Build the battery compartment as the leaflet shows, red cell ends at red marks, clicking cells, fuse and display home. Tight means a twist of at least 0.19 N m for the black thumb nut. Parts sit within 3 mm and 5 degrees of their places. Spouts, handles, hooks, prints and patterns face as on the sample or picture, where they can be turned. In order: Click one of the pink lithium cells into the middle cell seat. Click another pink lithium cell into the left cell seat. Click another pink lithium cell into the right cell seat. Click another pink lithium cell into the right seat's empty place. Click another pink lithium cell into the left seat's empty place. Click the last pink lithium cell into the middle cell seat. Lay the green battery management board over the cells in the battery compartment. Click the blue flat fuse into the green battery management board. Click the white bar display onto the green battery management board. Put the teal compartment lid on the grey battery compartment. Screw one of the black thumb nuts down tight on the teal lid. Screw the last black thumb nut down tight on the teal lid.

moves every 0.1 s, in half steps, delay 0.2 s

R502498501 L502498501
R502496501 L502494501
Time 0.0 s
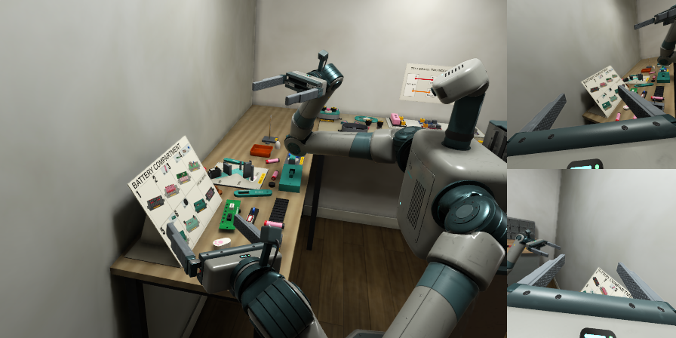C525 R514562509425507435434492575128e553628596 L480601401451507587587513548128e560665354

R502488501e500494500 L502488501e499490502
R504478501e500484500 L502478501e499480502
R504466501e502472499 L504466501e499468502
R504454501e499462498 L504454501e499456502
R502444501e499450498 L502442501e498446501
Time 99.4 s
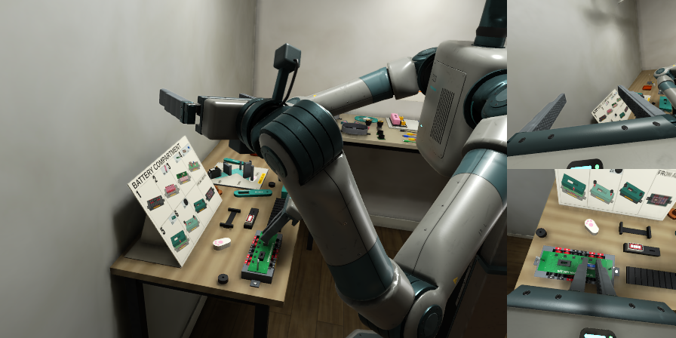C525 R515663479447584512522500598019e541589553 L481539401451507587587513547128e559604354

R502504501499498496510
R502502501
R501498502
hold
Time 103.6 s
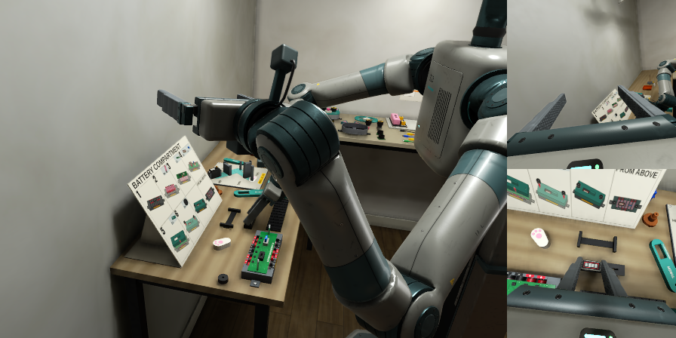C525 R502671515450586512522500598045e552583585 L480539401451507587587513548128e560604354

R502498501500500500490
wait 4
R501456502e491472507
R503416497e484450509
R506392471e473446491
R515396442e460454461
R519414407500500500500e450472427
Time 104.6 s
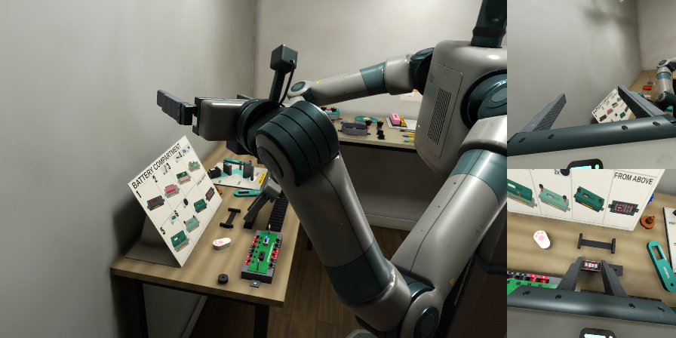C525 R502665514450586511522500598045e551580586 L480539401451507587587513548128e560604354

R522434386e445484401
R524454371
R524468364
R526482364
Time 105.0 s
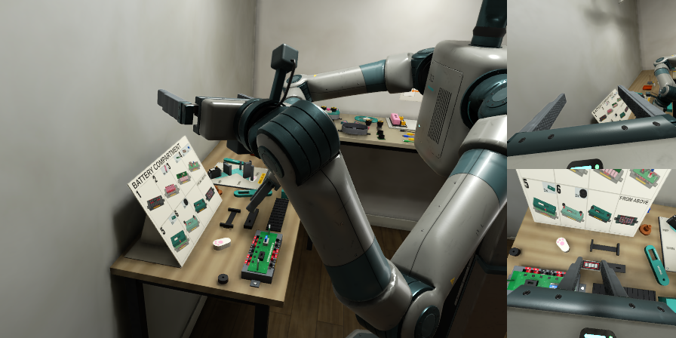C525 R505651502450586511522500598045e543574577 L480539401451507587587513548128e560604354

R526494364e472522365
R526510372e482524370
R524522387
R518534416
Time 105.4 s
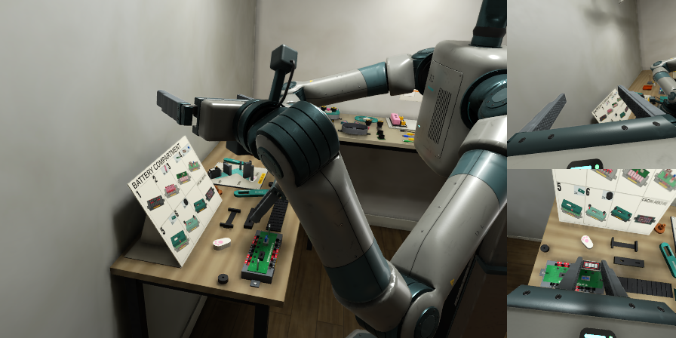C525 R508647480450586512522500598045e537577556 L480539400451507587587513548128e560604354

R513536444
R508528471
hold
hold
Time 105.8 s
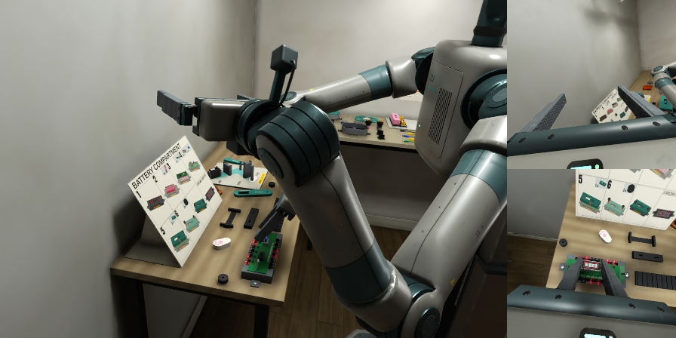C525 R511652464450586512522499598045e536581540 L480539400451507587587513548128e560604354

hold
hold
R501524502
R501548502
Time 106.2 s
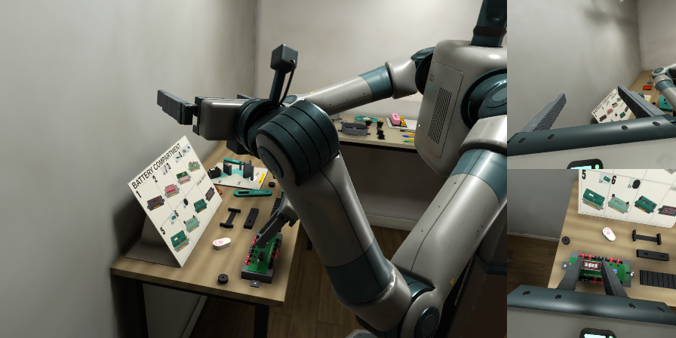C525 R511654462450586511522500598045e536583538 L480539401451507587587513547128e560604354

R502560501
R502554501
R502542501
R502532501
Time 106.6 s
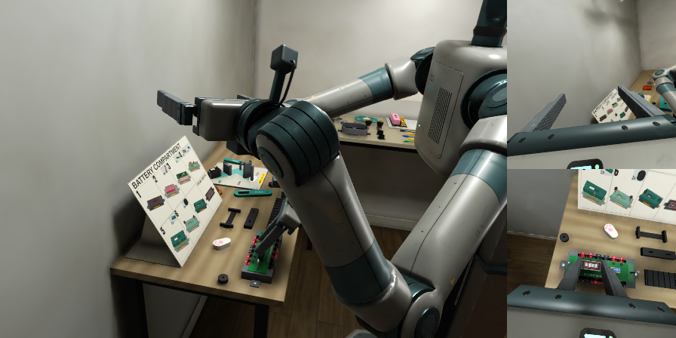C525 R511661462450586512522500598045e538586538 L480539400451507587587513548128e560604354

hold
hold
hold
R503518503
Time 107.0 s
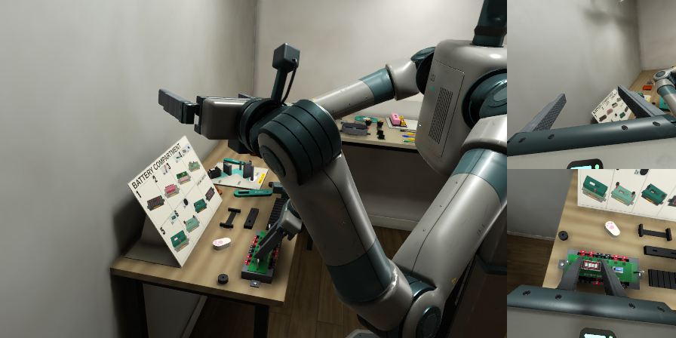C525 R511664462449585511522500598045e539589537 L480539401451507587587513547128e560604354

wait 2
R503526503
R503534503
R503542503
R503550503e508518498
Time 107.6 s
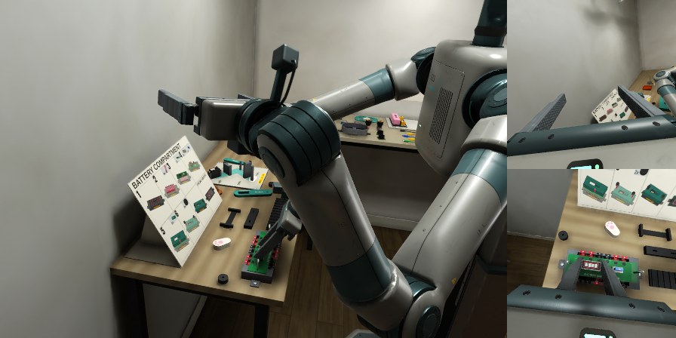C525 R511664462449585511522500598045e539589537 L480539401451507587587513547128e560604354

hold
hold
hold
R496502501500500500500 L494502502
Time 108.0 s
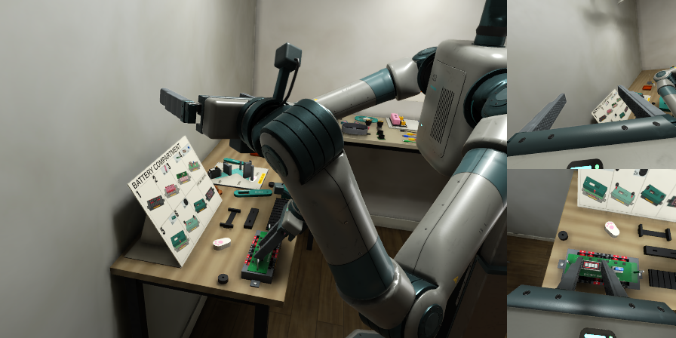C525 R511664462447584512522500598045e539589536 L481539401451507587587513547128e560604354

hold
hold
hold
hold
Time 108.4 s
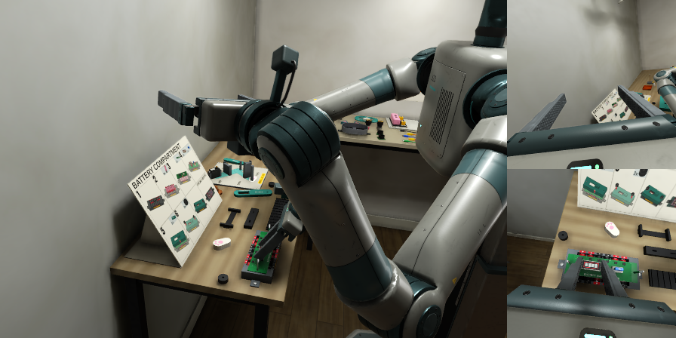C525 R511664462448584512522500598045e539589536 L480540401451507587587513548128e560604354

R496510501500500500500
R496516501499500498500
hold
R496518501
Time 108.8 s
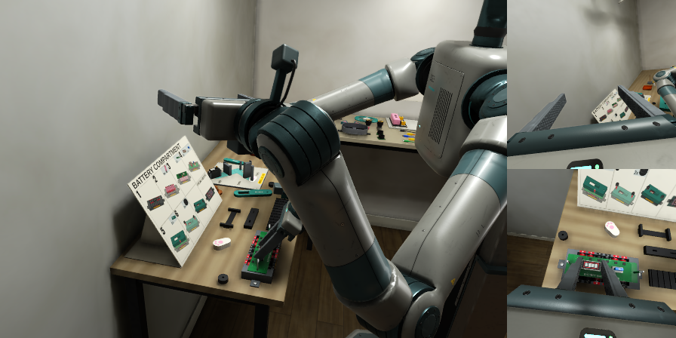C525 R511664462448585512522500598045e539589537 L480539401451507587587513548128e560604354

hold
hold
R496512501
R496506501
R497498503
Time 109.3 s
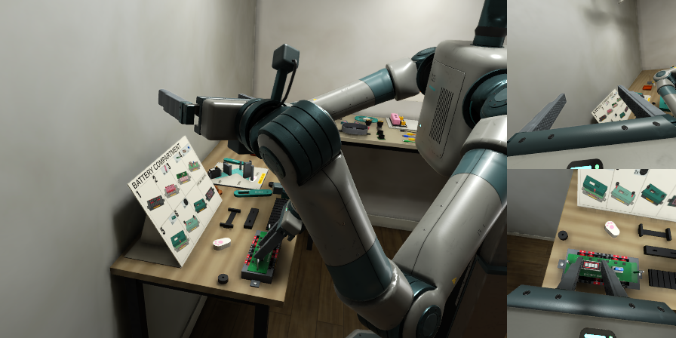C525 R511664462449585512522500598045e539589537 L480539401451507587587513548128e560604354

R497494503
R498492501
hold
hold
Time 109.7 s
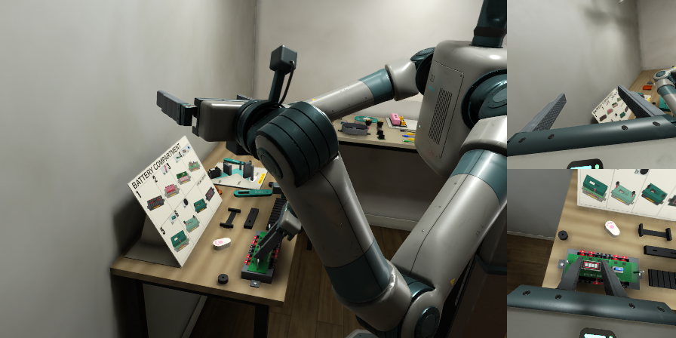C525 R511664462449585512522500598045e539589537 L480539401451507587587513548128e560604354

R498494501
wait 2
R498502501
R498506501498500501510
R498508501
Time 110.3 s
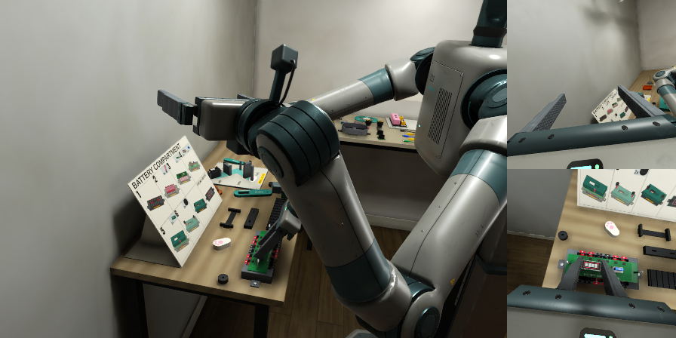C525 R511664462450586512522499598045e539588537 L480539401451507587587513548128e560604354

hold
hold
hold
hold
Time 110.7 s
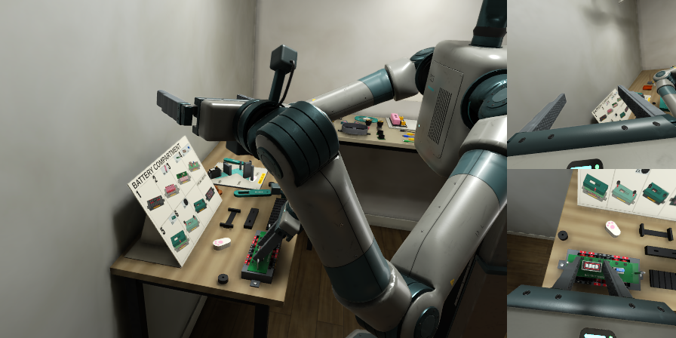C525 R510665462450586511522500598055e539589537 L480539401451507587587513548128e560604354

hold
R502470501
R503444510500502500500
R512428542501514502500e480450524
R523430581500528500480e474426541
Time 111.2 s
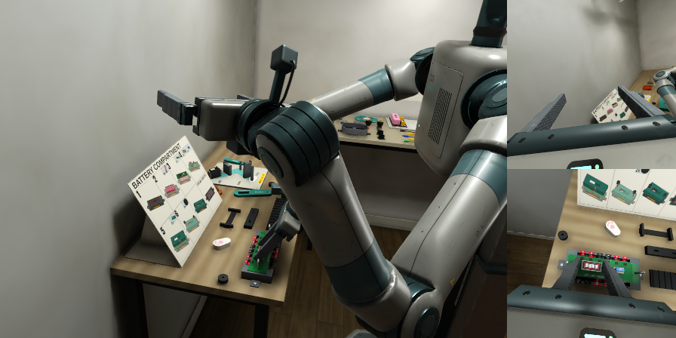C525 R511664462449586511522500598055e539589537 L480539401451507587587513548128e560604354

R531444616500538500500e476418561
R535462638500544500500e485430573
R538478649500546500500e494440581
R539488653500546500500e502450587
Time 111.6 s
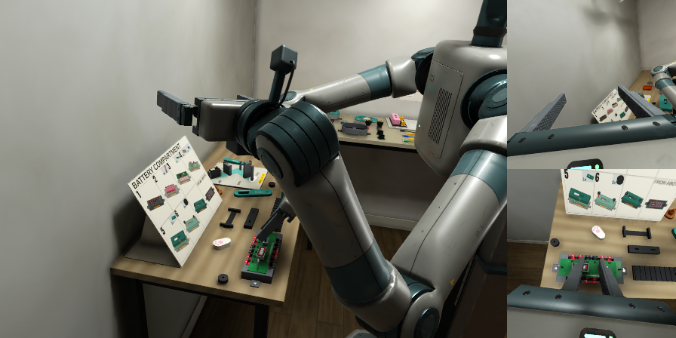C525 R513653472451585517533501594035e535579543 L480539401451507587587513547128e560604354

R541492653502546499500e512468594
R543496652501546498500e525488601
R543496652501546498500e534498607 L504498501
R543498652499546498500e542500613
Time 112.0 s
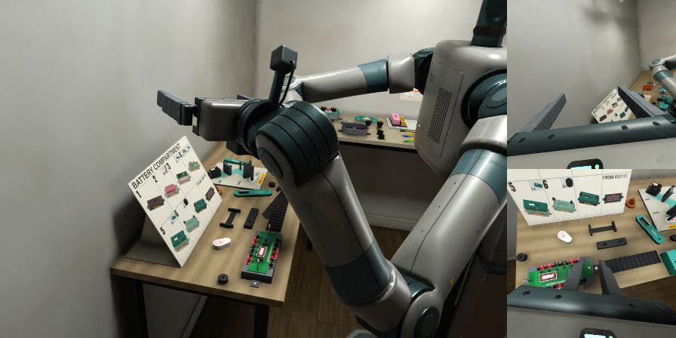C525 R519651496456585528555501583035e535570557 L480539401451507587587513547128e560604354

R543496652500546500500e549498613
R543498650500546500500e555498613
R543498650502546499500e561496612
R542498648502546499500e567492612
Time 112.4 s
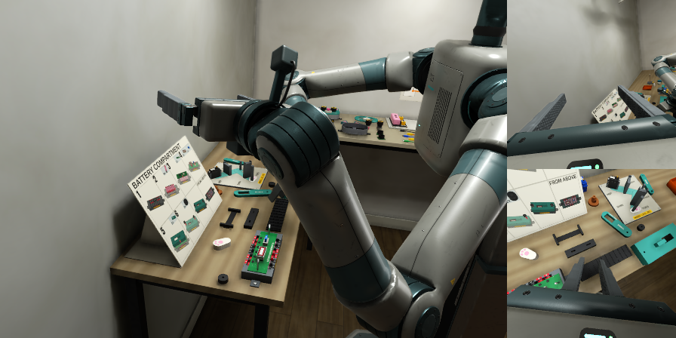C525 R525650520465586538575501566035e542570576 L480539401451507587587513547128e560604354

R544496648500546500500e575486612
R544496648500546500500e581482608
R544496648500544500500e589480608
R543498646502544499500e591480601
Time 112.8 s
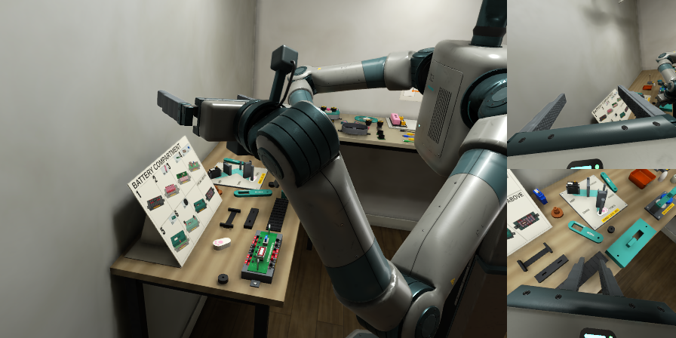C525 R532650544476586546589501545035e552569595 L480539400451507587587513548128e560604354

R543500646502544499500e595480594
R543506644500546500500e594476583
R542514634500546500500e592482574
R538520620500544500500e585496559
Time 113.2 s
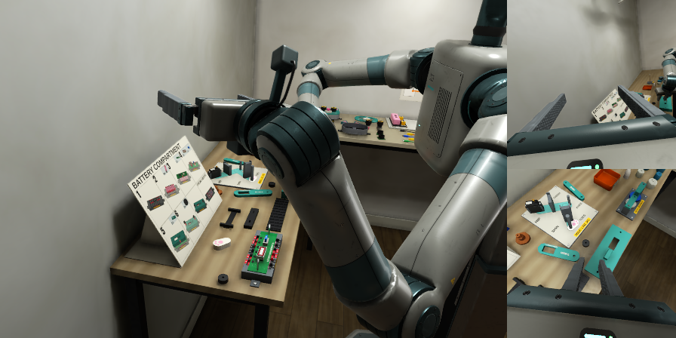C525 R539650568488586550598501521035e567565612 L480539401451507587587513547128e560604354

R533528593500544500500
R525530566500542500500
R517524537500530500500
hold
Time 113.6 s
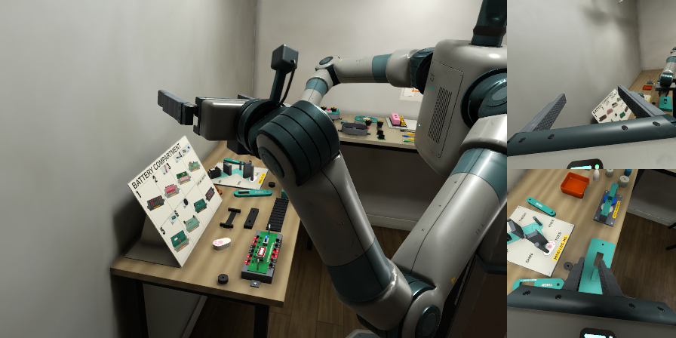C525 R545653588502586551600500496035e582564623 L480539401451507587587513547128e560604354

hold
R502498501
hold
hold
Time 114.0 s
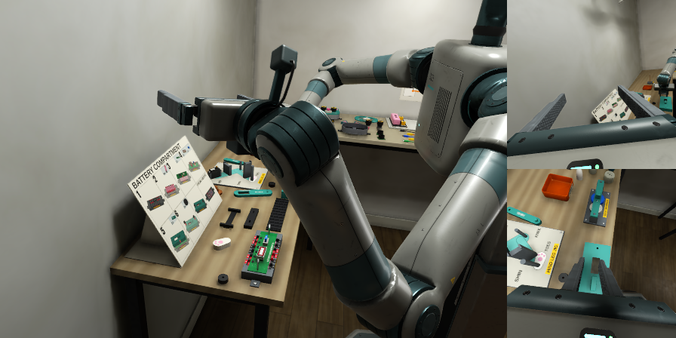C525 R547656592508586550599500483035e584565624 L480539401451507587587513548128e560604354

R500472500
R501450496
R504456472496502501500
R507482444490502503500
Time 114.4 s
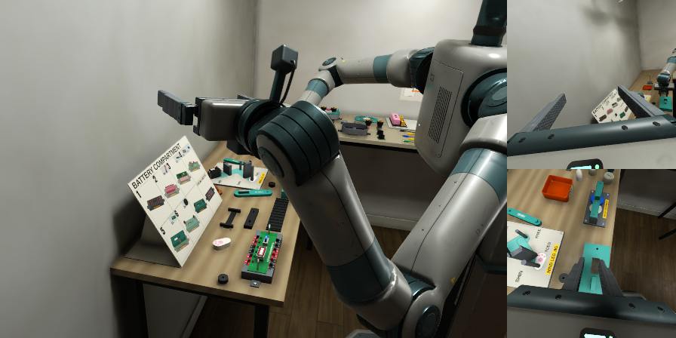C525 R547654592508586550599500483035e585565624 L480539401451507587587513547128e560604354

R509510429486500502500
R506524427482500503500e479518483
R506530440482500503500e487514489
R506528457482500503500
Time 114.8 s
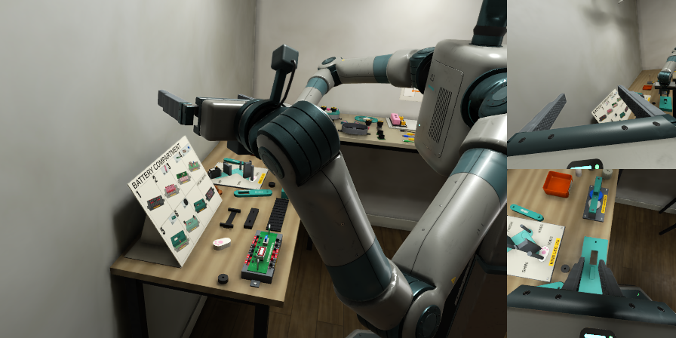C525 R547651584508589546598501483035e583564623 L480539401451507587587513548128e560604354

R505518474
hold
R503502495496500501500
hold
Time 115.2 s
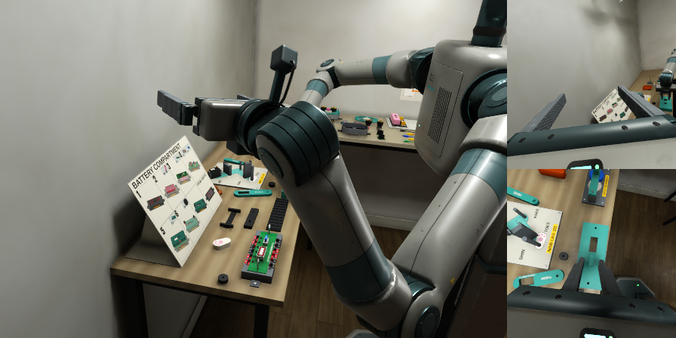C525 R548656577506592538598500482035e582566622 L480539401451507587587513547128e560604354

hold
hold
R504516505500500500491
R503532510
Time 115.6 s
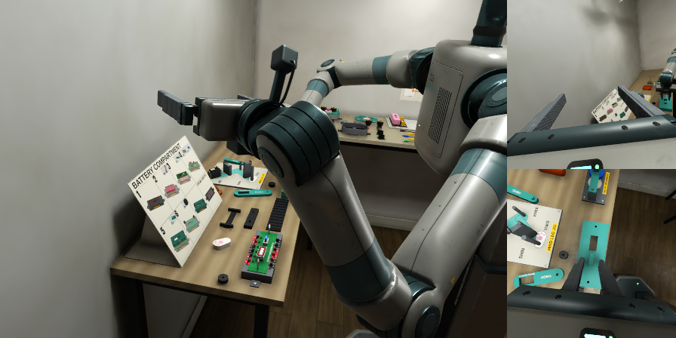C525 R548656577506593537598501482035e583566623 L480539401451507587587513548128e560604354

R504548515
R503550518
R504544515
R504532513
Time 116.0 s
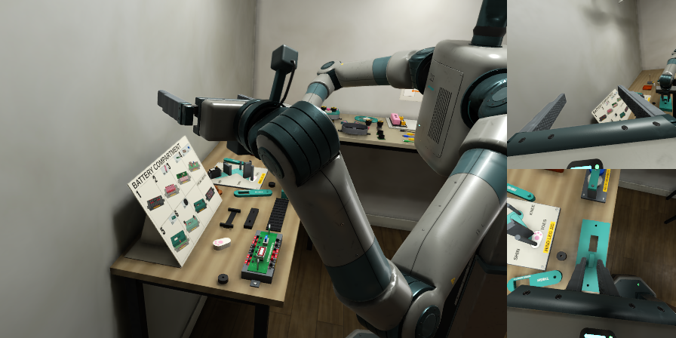C525 R548661578506593537598500482026e583568622 L480539401451507587587513548128e560604354

hold
R503508503
hold
hold
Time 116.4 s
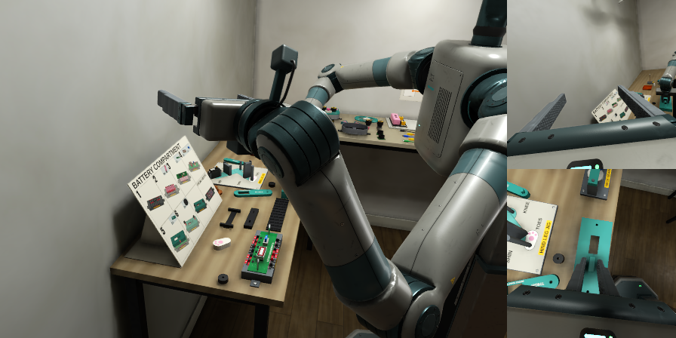C525 R548666580506593537598500482026e584571622 L480539401451507587587513547128e560604354

hold
R502498499500500500474
hold
hold
hold
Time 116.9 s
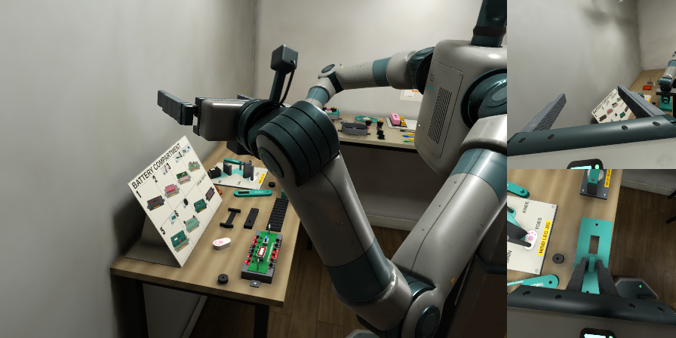C525 R548667580506593537598500482017e585571622 L480539401451507587587513548128e560604354

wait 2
R502474501
R502446501
R502412499e504456515
R501394498500498500500e502448514
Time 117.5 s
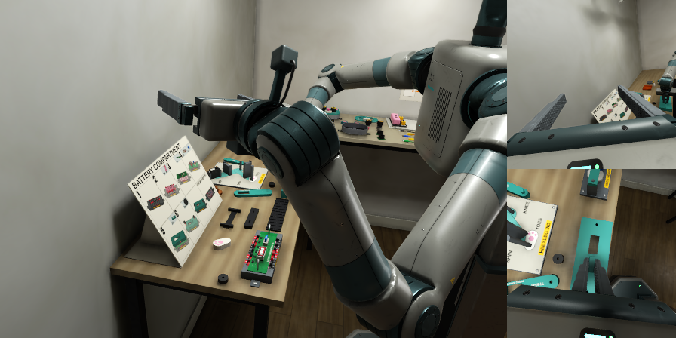C525 R548665581506593537598500482014e585571623 L480539401451507587587513548128e560604354

R496400487500484500500e494452508
R490422474500468500500
R484446459502456499500
R481462449502450499500
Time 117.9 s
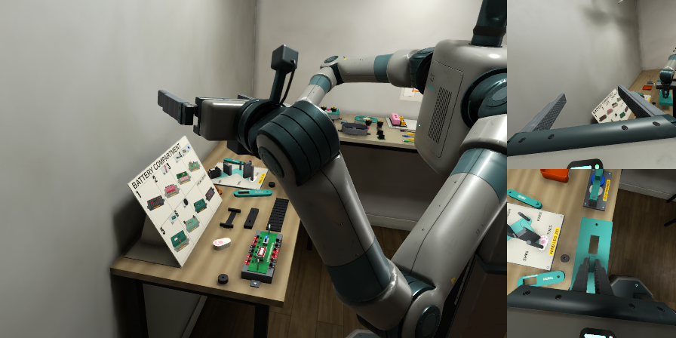C525 R548650580504593537599501487014e586563625 L480539401451507587587513547128e560604354

R479474441500448500500
R478478438500448500500
R478484438500448500500e454494469
R478486436500448500500
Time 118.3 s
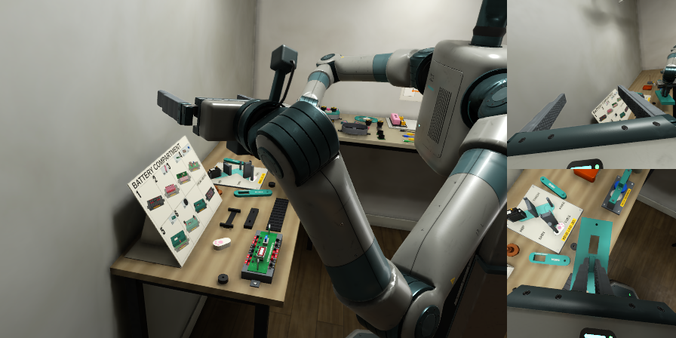C525 R544644571494593537599500515014e581561623 L480539401451507587587513548128e560604354

R478490436500448500500
R477490434500448500500
R477494434500450500500
R476494432500448500500
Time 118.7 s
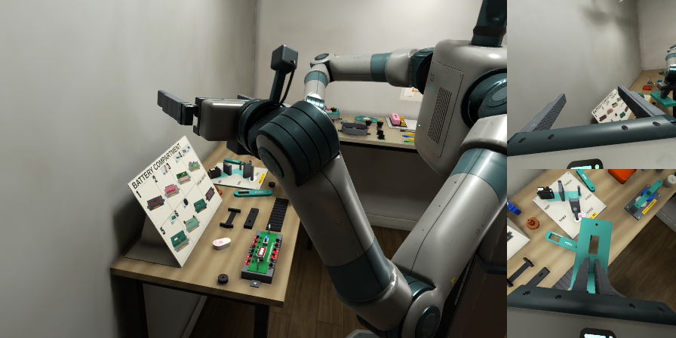C525 R540642561484593534590500543014e574560618 L480539401451507587587513548128e560604354

R479496433500448500500
R479496433498448501500e467496470
R478496431498448501500e465488471
R478496431498448501500
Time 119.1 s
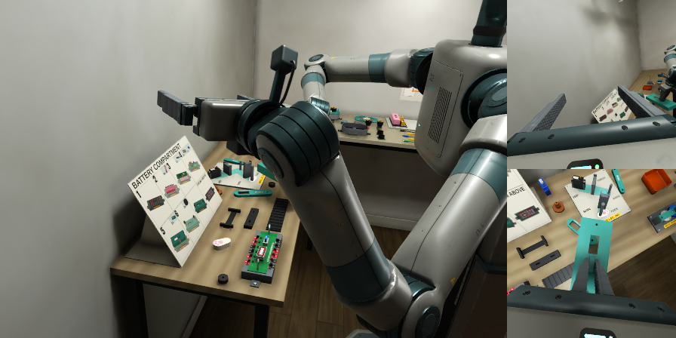C525 R536641550475593528574500567014e568561613 L480539401451507587587513548128e560604354

R478496431500448500500
R481496433500448500500
R480496431500448500500
R481496433500448500500
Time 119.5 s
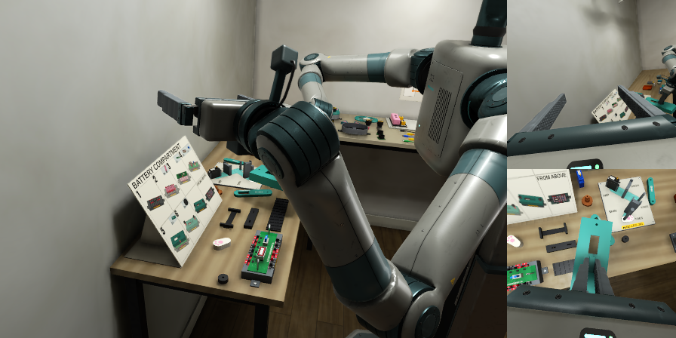C525 R532641539468593519551500586014e562559609 L480539401451507587587513548128e560604354

R480496431498448501500e473486472
R480496431499448502500
R480496431499448502500
R483496432500448500500
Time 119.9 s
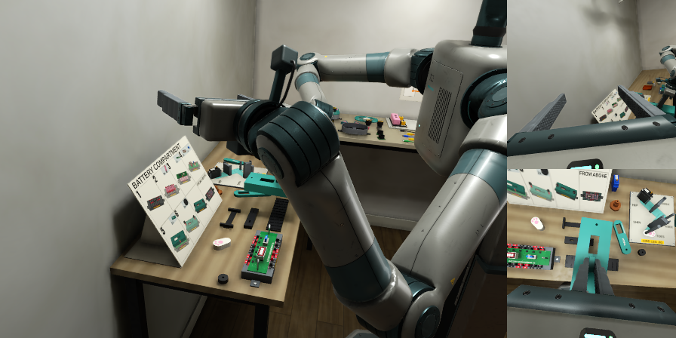C525 R529641527464593509524500597014e558559604 L480539401451507587587513548128e560604354

R483496432500448500500
R483496432500448500500e475482472
R483496432498448501500e477482471
R484494430498448501500e475476470
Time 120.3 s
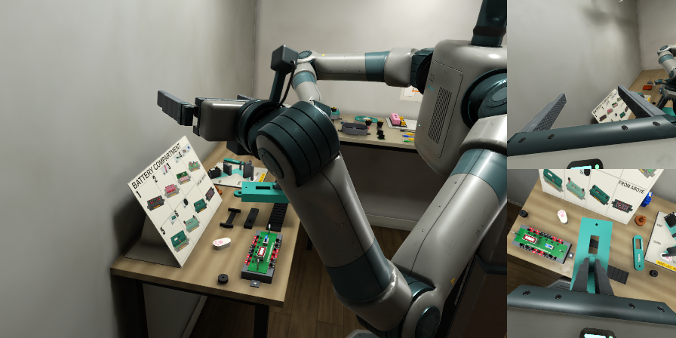C525 R525640516463593498495500600014e553556600 L480539401451507587587513548128e560604354

R485494432498448501500
R485496432498448501500
R485496433500448500500
R485498432501448502500
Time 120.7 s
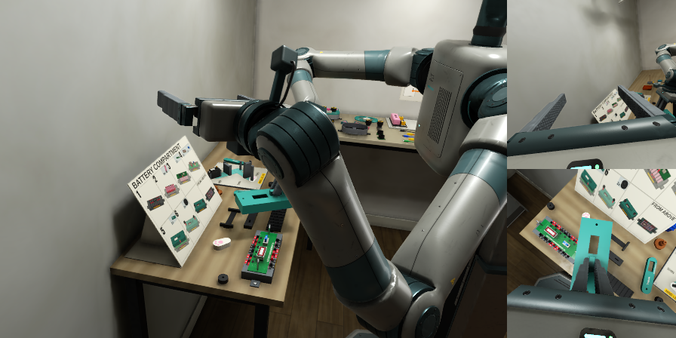C525 R522640505465593487466500594014e549553595 L480539401451507587587513548128e560604354

R485498433501450502500e473476462
R487500433498448501500
R485502433498448501500
R488506435498448501500
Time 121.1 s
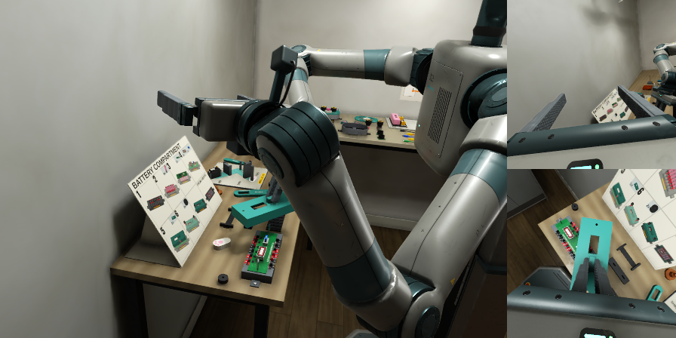C525 R519640493470593478440499580014e545550589 L480539401451507587587513548128e560604354

R488510435498448501500
R488512437500448500500e473484447
R490518443500448500500e473488443
R492520450501450502500e476490451
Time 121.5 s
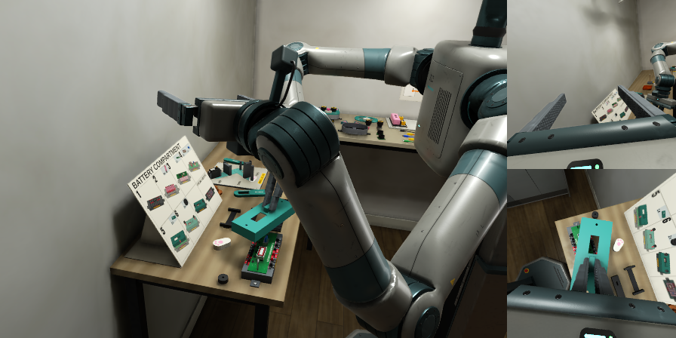C525 R517642482478593470419500559014e541548582 L480539401451507587587513548128e560604354

R496522464499450502500e483494463
R500522477498452501500
R499512490498464501500
hold
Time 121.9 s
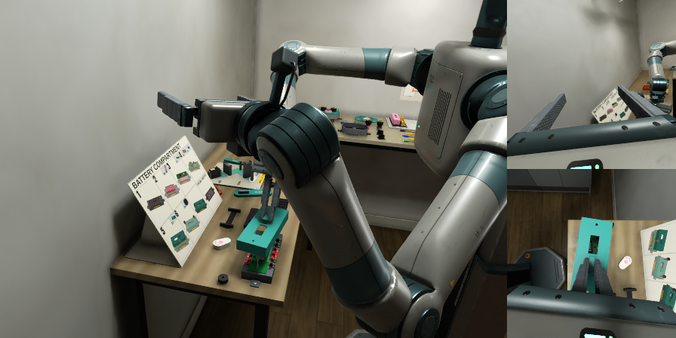C525 R515646474487593465406500534014e537546574 L480540400451507587587513548128e560604354

R504500499
hold
hold
hold
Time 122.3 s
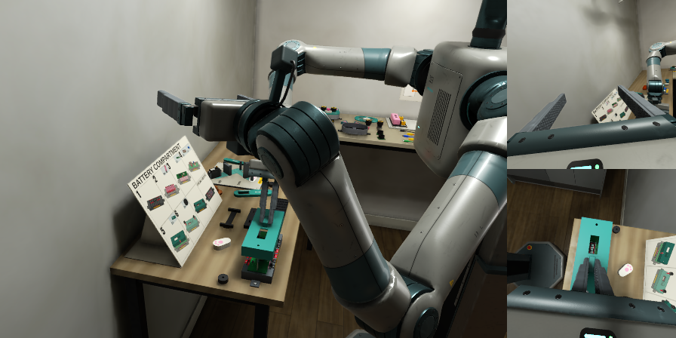C525 R515647473492593463402500522014e536545572 L480539401451507587587513548128e560604354

R503534503
R503566503
R503576503
R503560503
R503538503
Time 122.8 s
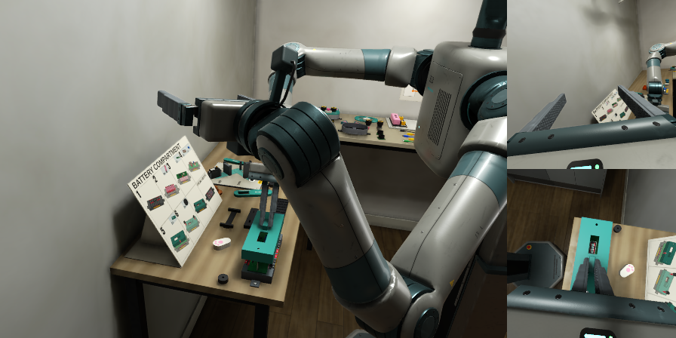C525 R515651473492593463402500522014e536549572 L480539400451507587587513548128e560604354

R504524501
hold
hold
hold
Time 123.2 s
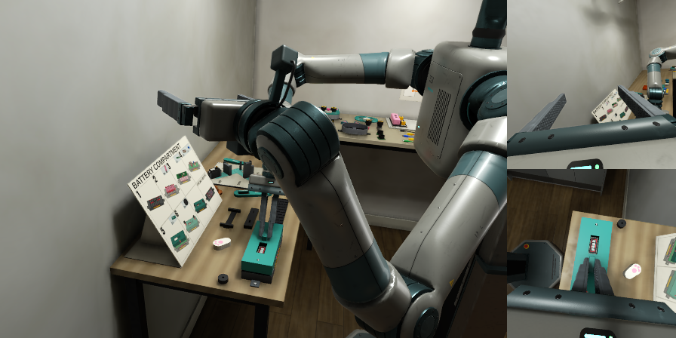C525 R515659473492593463402500522014e536555571 L480539401451507587587513548128e560604354

R502500501500500500510
hold
R502500501
Re498496494
